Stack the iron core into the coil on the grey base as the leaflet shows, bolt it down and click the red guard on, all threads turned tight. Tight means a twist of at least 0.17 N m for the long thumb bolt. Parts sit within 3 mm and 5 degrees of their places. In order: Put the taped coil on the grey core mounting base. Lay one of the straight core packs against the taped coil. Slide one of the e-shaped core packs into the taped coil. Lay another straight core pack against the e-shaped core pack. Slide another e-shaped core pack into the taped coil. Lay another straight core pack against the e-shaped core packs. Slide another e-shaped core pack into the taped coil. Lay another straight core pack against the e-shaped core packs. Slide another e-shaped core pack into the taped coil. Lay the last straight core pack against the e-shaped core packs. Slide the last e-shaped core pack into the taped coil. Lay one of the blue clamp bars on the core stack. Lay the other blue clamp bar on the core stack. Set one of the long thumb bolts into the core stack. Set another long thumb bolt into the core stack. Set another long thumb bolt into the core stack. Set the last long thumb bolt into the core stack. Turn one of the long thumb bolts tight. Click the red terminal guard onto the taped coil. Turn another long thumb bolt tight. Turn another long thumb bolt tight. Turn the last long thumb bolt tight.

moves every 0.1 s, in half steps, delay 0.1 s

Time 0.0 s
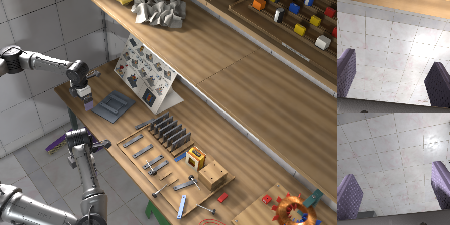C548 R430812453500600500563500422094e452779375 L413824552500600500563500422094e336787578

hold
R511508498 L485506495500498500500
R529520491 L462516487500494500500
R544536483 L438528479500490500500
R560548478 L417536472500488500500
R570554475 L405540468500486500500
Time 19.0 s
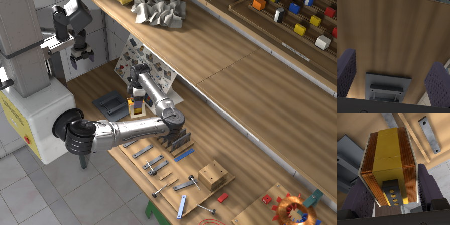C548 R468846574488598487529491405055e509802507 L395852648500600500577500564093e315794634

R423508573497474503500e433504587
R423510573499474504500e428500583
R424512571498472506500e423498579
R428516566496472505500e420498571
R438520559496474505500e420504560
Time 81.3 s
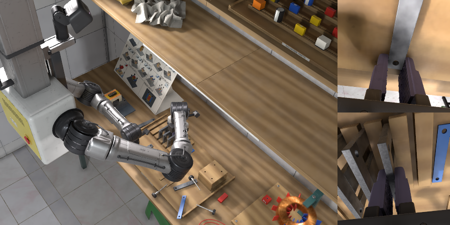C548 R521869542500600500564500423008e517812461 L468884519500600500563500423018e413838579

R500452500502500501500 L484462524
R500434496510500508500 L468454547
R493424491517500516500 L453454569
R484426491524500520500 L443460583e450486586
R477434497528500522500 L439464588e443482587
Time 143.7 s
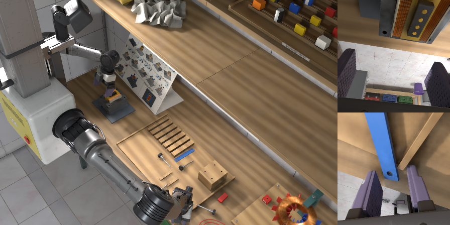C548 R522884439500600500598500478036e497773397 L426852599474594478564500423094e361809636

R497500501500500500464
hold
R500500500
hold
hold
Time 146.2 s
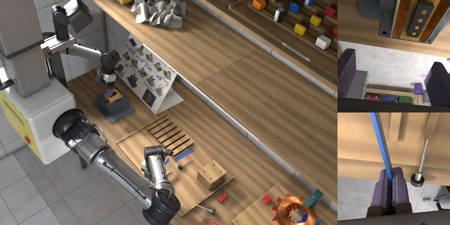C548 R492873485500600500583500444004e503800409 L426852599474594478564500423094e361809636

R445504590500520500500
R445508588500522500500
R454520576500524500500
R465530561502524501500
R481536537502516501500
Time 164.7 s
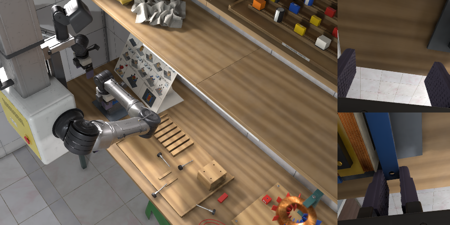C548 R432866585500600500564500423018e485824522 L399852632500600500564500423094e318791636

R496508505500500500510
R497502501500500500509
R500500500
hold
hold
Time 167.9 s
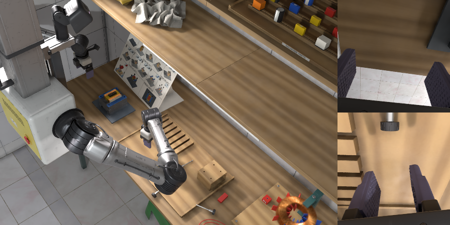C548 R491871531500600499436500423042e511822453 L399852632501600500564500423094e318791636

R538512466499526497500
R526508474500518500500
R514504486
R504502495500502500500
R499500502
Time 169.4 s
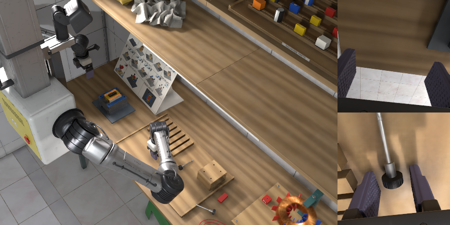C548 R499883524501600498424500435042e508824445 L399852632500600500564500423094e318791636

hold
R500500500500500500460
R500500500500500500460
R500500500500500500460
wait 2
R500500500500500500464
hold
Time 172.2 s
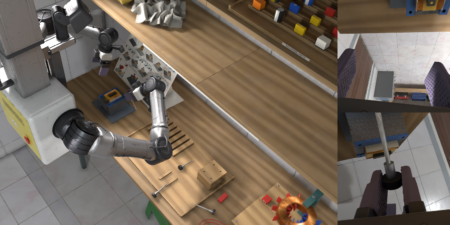C548 R458845587424560527457485411022e496834495 L423826611469594486542500409094e359782642

R448472581523496529500
R449478579523496529500
R452486578525496529500
R458496567524498527500 L500500500
R466506553519498523500
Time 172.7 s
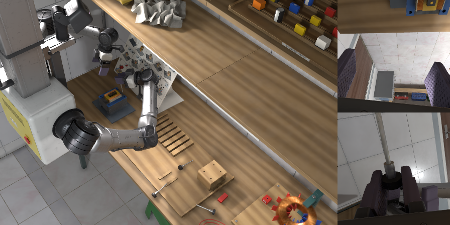C548 R444838609410530532465494407022e480837514 L423826611469594486542500409094e359782642

R477518536513500516500
R488528519507500509500
R495526507503500503500
R499514502
hold
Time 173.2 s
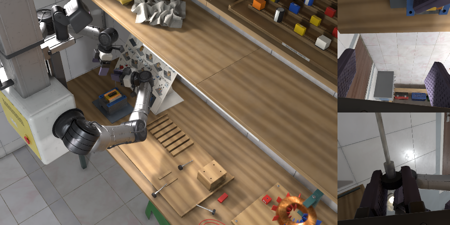C548 R438842618407514534466500406022e470837521 L423826611469594486542500409094e359782642

hold
R501500498
hold
hold
R500502500502500501500
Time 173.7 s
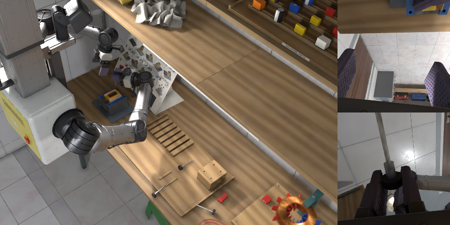C548 R438843618407514534466500406022e470837521 L423826611469594486542500409094e359782642

R502506501503500503500
R502510501502500505500
R500512500
R500510500
R500510500
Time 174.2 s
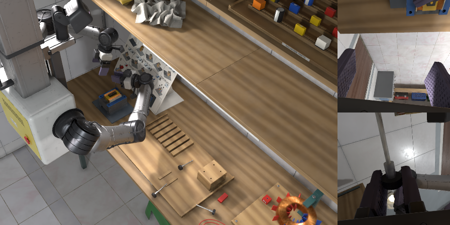C548 R438845618407511534466500406022e469838521 L423826611469594486542500409094e359782642

R500512500
R500512500
R500510500
R500510500
R500512500
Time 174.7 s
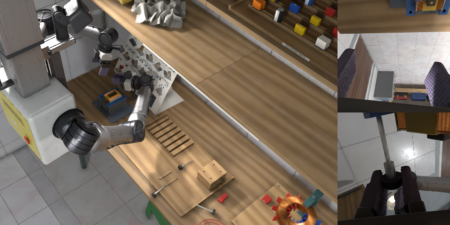C548 R438848618407511534466501406022e468838522 L423826611469594486542500409094e359782642

R498512499
R499510502
R499512502
R500512500
R500510500
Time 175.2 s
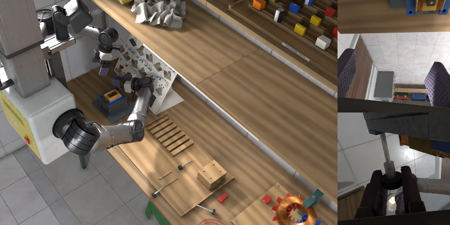C548 R438851618407511534466500406022e467838522 L423826611469594486542500409094e359782642

R500512500
R500512500
R500512500
R500510500
R500510500
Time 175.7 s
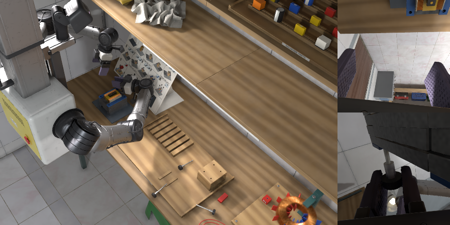C548 R438854618407511534466500406022e466838523 L423826611469594486542500409094e359782642

R500512500
R500510500
hold
hold
R500500500500500500512
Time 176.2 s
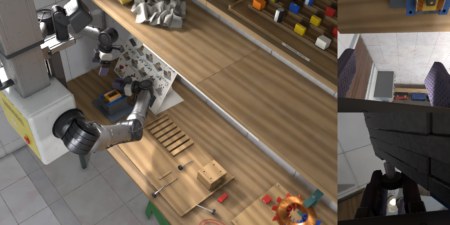C548 R438856618407511534466500406022e466838523 L423826611469594486542500409094e359782642

hold
hold
hold
hold
hold
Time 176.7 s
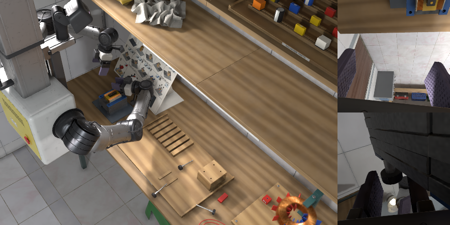C548 R438856618407511534466500406034e466838523 L423826611469594486542500409094e359782642

hold
R510488496
R526470489e528498483
R536468480504502491500
R535476473507502481500
R527490466509500473500
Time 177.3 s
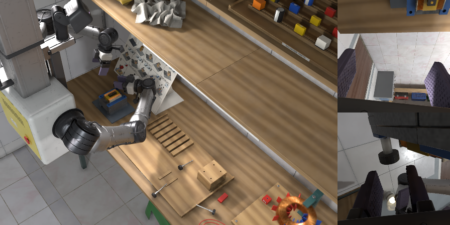C548 R443852616407514535465502406034e471838520 L423826611469594486542500409094e359782642

R523500460511500468500
R523504458512502464500
R524506456512500464508
R524506456512498466500
R524508456512498466500
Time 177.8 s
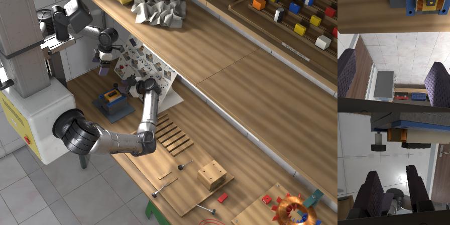C548 R450851605415537538468522408034e482841506 L423826611469594486542500409094e359782642

R524510456512498464500
R523512453510496463500
R522512451510496465500
R524512451510496465500
R524512451508494464500
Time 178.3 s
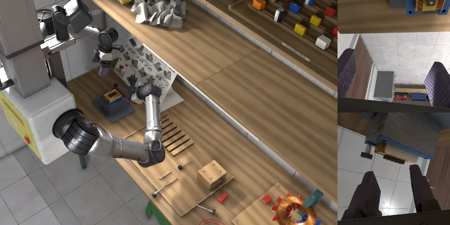C548 R456854593431559542481541411042e491840493 L423826611469594486542500409094e359782642

R523512453506494464500
R521512452507492462500
R522512451508492464500
R525512450506492464500e528482453
R525514450504492463500e524480456
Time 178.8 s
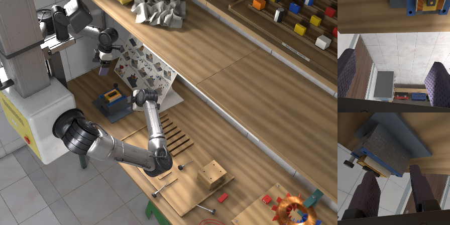C548 R462857579452576544503551414042e498838480 L423826611469594486542500409094e359782642

R524512451504492463500e520484456
R522512451503492465500e517486457
R523512449502492464500
R523512449502490464500
R524512451502490464500
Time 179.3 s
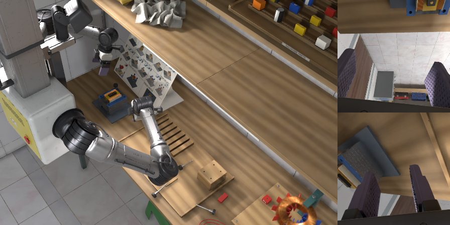C548 R469860565478587544527549417042e504833468 L423826611469594486542500409094e359782642

R524514451500490463500
R523512449500490463500
R523510449499492465500
R523512449497492464500
R523512449496490462500
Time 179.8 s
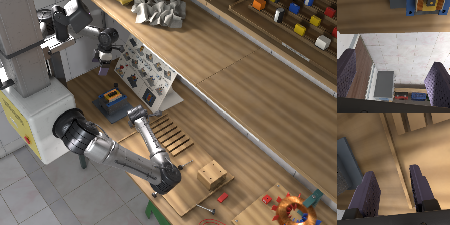C548 R476864552504590544550536421042e506830457 L423826611469594486542500409094e359782642

R523510449495490464500
R523510449495492464500e505484465
R523512447495492464500
R524510445493492465500
R526514429494492472500
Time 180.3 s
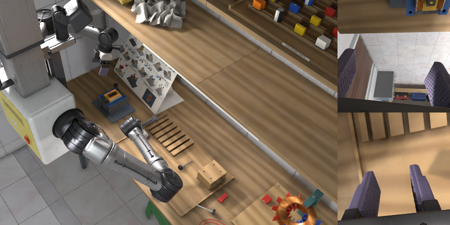C548 R482867537531585542565513425042e507826446 L423826611469594486542500409094e359782642

R531518411497494481500
R535520398497498490500
R534522395
R529520395e487424404
R527516396e486416412
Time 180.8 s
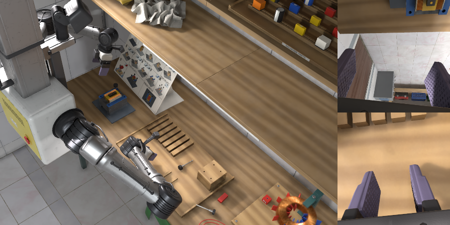C548 R490871513543581541569500428042e505815423 L423826611469594486542500409094e359782642

R524512393e480412421
R520506392
R515502394500500500500
R512498401
R508496417
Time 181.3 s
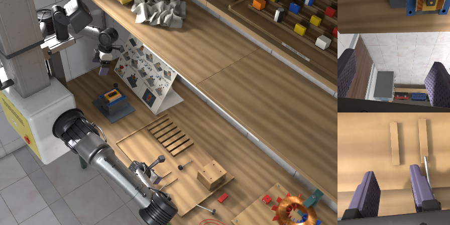C548 R496874484543580541569500428042e499791402 L423826611469594486542500409094e359782642

R505496439
R503496467
R501498487
hold
hold
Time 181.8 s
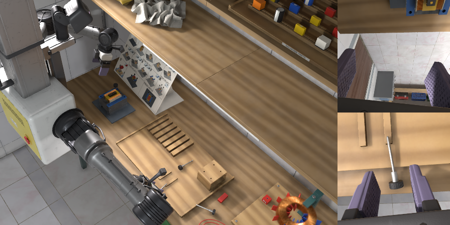C548 R498873470543580541569500428042e496778396 L423826611469594486542500409094e359782642

R499518502500498500500
R500534504
R499538504500498500500
R499534502
R500526500
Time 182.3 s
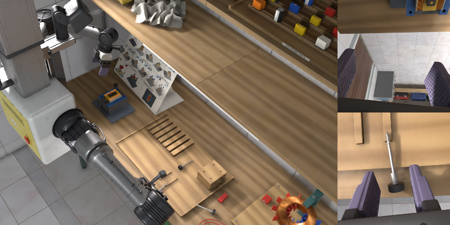C548 R498879471542580542570500429042e497783397 L423826611469594486542500409094e359782642

R500518500
R500510500
hold
hold
R500500500500500500460
R500500500500500500460
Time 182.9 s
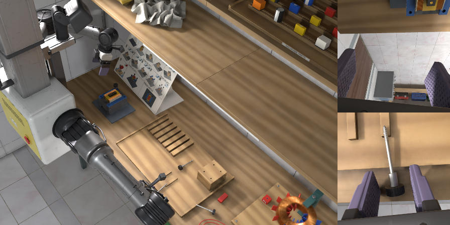C548 R498883471542580542570500429042e497787398 L423826611469594486542500409094e359782642

R500500500500500500460
R500500500500500500460
hold
hold
R500496500
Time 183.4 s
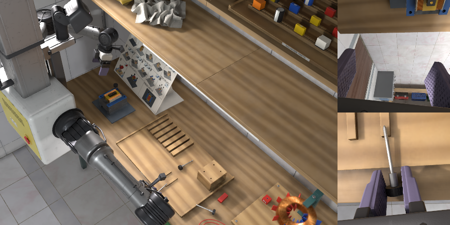C548 R498883471542580542570500429023e497787398 L423826611469594486542500409094e359782642

R500478504499500502500 L506502502496508499500
R502460512500502506500 L509504506491516494500
R504466534500504515500 L514506508487524488500
R502482559498508527500 L516508509486528486500
R496486580497510533500 L517508511486530486500
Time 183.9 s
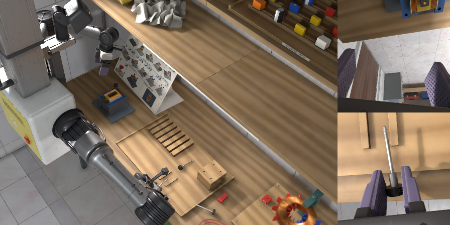C548 R498877476536584540568506427022e497783398 L425827612472595483529492405094e359783642

R488482588498510536500 L519508512486532486500
R481480591498510536500 L520510510487532484500
R475476595496510537500 L519510507487532484500
R469472598494512536500e536554571 L518510509487532484500
R467470599494512536500e538550582 L519510512488532482500
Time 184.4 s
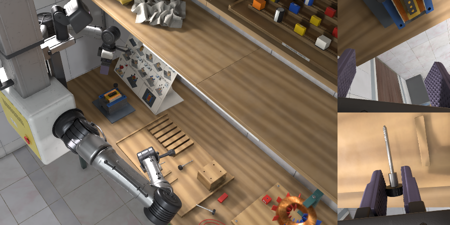C548 R493871501510593535555524420022e504796408 L430829615480596478497477403094e359786642

R464468600494512536500 L519510512488532482500
R462468599493512534500 L518510509490532483500
R462468599491512533500 L518512509490532483500
R462468599490512535500 L518514509490532481500
R460468598490512535500 L518512509490532481500e503504499
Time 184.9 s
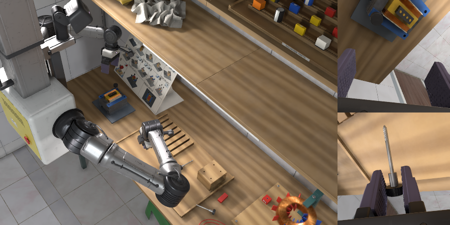C548 R483862528482594528536533413022e513810433 L435833618488595472463470412094e359790641

R460470598491510533500 L518512509492532482500
R460470600489510532500 L520514510493532480500
R460468600487512533500e498518611 L518516509493532480500
R460470598487512533500 L518514509493532480500
R460472598487510533500 L520514510493532480500
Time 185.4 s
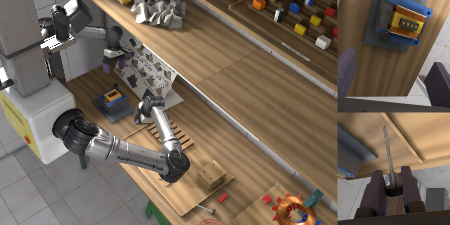C548 R472854555456587521516531406022e514818464 L440836621497595468433474430094e360792641

R459472598485510533500 L518516509496532479500
R459472598485510533500 L517516511496530479500
R460474598485508531500 L517516511496530479500
R461476597483508532500 L518518509496530479500
R463480591483508532500 L518516509496530477500
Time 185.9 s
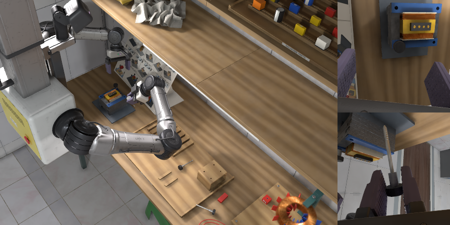C548 R461846582432572513500518402022e507821493 L445841624505593463412486455094e361796640

R466486585484508530500 L516514509497528480500
R469494572483508527500 L512512507498522484500
R476504555485506522500 L509508504498514488500
R487518533492504514500 L504506501500506494500
R494526515497502507500 L500502500501502498500
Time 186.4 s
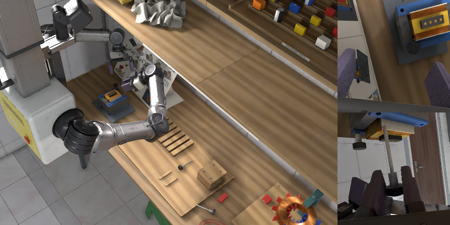C548 R453845601417555508491501400022e494822515 L449844625511591459403500474094e362800639

R499522504 L501500498
hold
hold
hold
hold
R500504500
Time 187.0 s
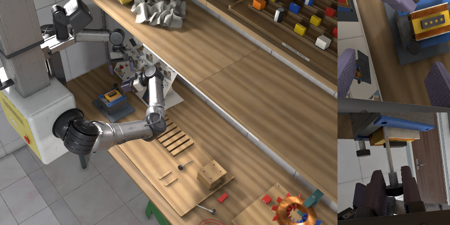C548 R452848602416553508491500400022e491823517 L449844625511591459403500474094e362800639

R498508499
R497510501499500502500
R497512501
R499512502
R500512500
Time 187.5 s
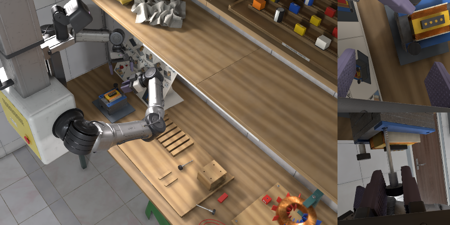C548 R452850602415552508491500400022e490824517 L449844625511591459403500474094e362800639

R500512500
R500512500
R500510500
R500510500
R500512500
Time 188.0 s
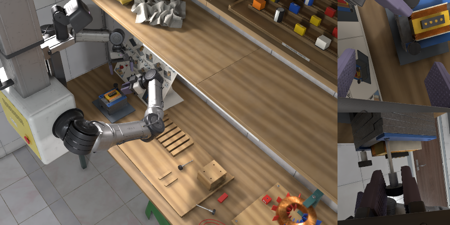C548 R452853603415552508491500400022e489825517 L449844625511591459403500474094e362800639

R500512500
R500512500
R500510500
R500510500
R500512500
